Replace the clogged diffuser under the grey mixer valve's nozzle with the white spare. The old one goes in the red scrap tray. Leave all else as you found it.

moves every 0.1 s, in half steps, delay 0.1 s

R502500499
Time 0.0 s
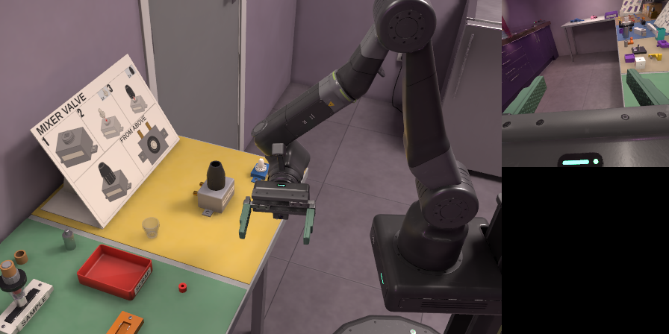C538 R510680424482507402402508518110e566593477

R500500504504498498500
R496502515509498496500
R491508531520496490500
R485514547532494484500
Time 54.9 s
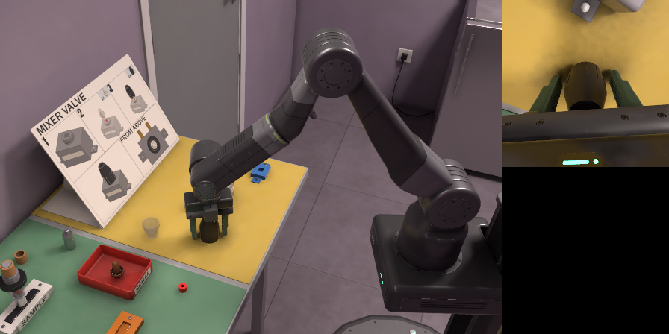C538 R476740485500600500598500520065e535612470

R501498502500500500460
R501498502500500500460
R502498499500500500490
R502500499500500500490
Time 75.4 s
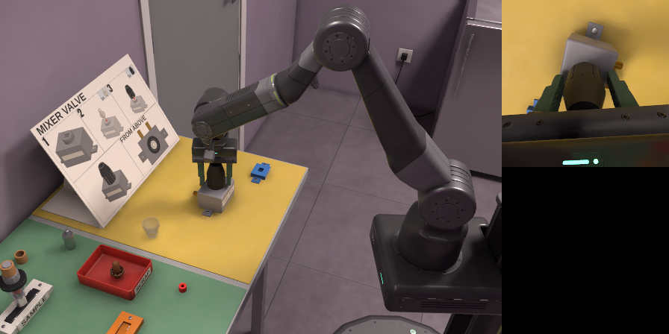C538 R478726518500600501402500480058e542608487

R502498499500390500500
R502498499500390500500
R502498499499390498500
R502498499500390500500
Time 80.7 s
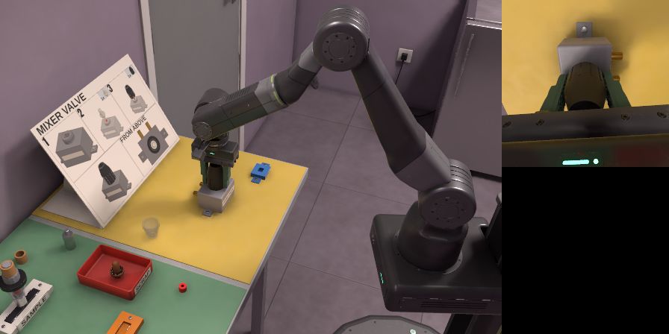C538 R478727518500600500409500541047e542608487

R502498499500546500500
R502498499500528500500
hold
hold
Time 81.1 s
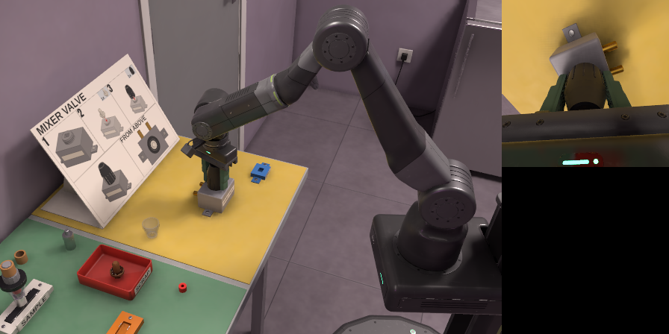C538 R478727518500600500422500563046e542608487

hold
hold
R502498499500530500500
R502500499500552500500
R502500499500540500500
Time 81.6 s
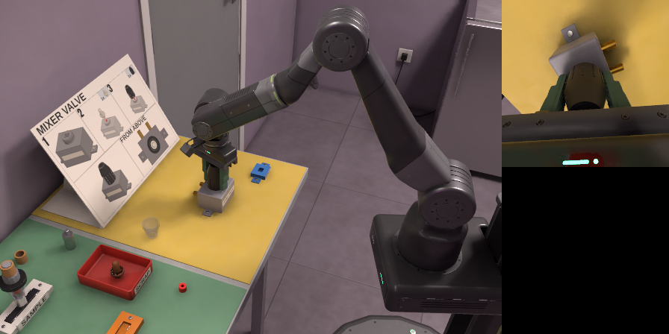C538 R478727518500600500431500572047e542608487

hold
hold
R502498499500504500516
hold
hold
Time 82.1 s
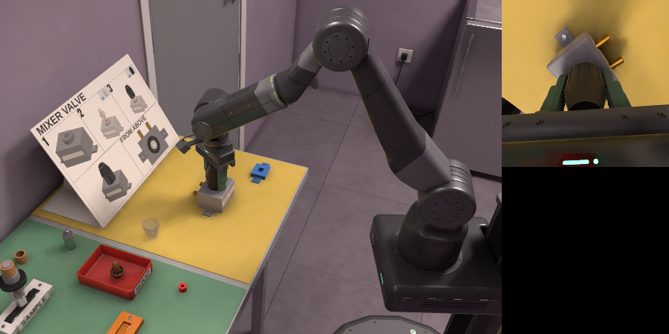C538 R478727518500600500439500579046e542608487

hold
hold
hold
R502496499500502500503
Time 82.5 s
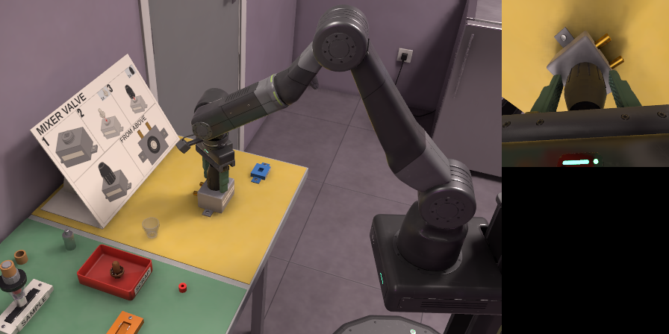C538 R478727518500600500440500580063e542608487

R502484499
R502466499500500500512
R502436499
R504410498501500502514
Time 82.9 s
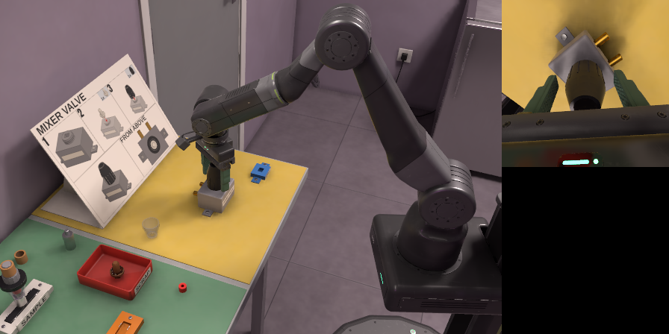C538 R478722518501600500441500581078e545605486

R513396496504498509500
R522396491507494519514
R536406487511492528500
R543420484515492535504
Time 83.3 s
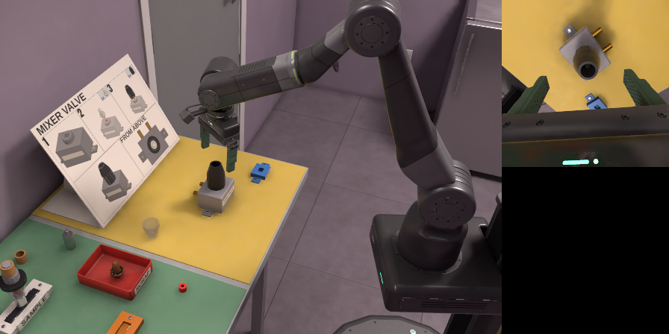C538 R481700517490599504439491579106e564594481

R536442487512492530500
R523464493507494519500
R509484496503498510500
hold
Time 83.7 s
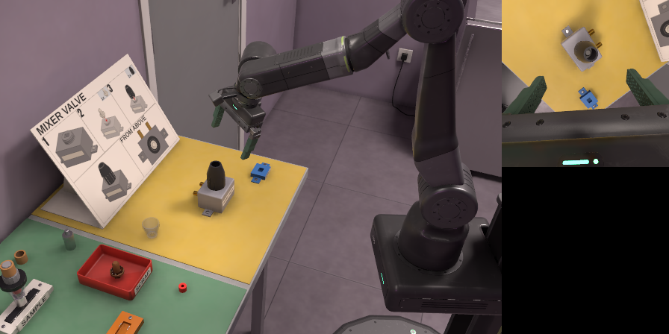C538 R488689515471595511439473574110e580588478

hold
hold
hold
hold
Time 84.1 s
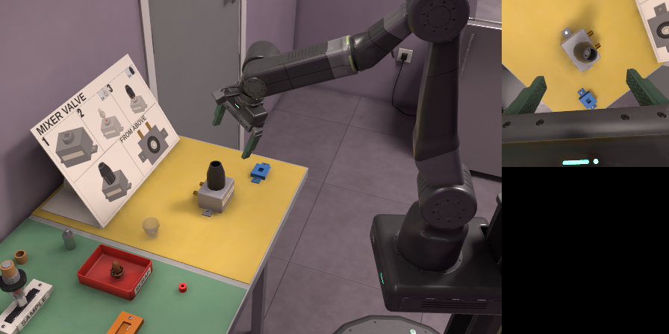C538 R488689515471595511439473574110e580588478

hold
hold
hold
hold
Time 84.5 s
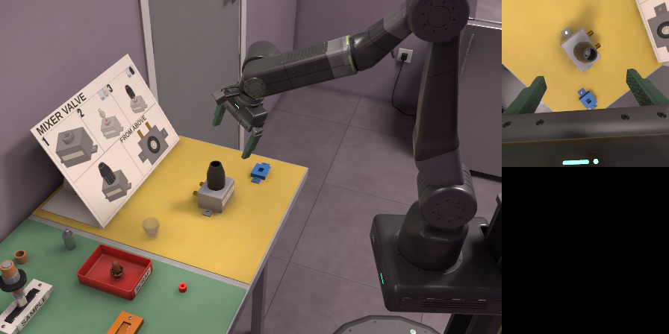C538 R488689515471595511439473574110e580588478

hold
hold
hold
hold
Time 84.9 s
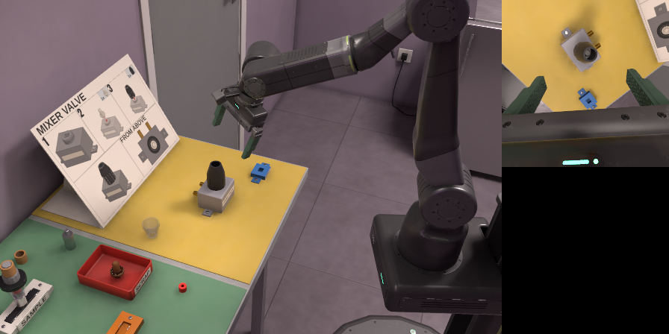C538 R488689515471595511439473574110e580588478

done
